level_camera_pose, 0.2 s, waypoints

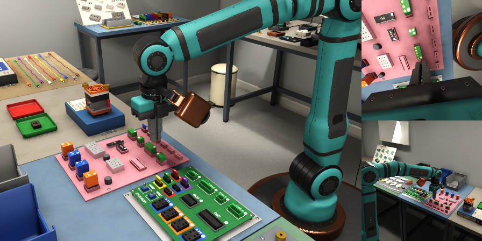R -68 446 793, 0 100 2, 82 -1 57, 4. Camera 512, 0 45 89, 100 0 0
R483612448500600502582499557004

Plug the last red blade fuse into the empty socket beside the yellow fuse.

R488612427500600501582500557000
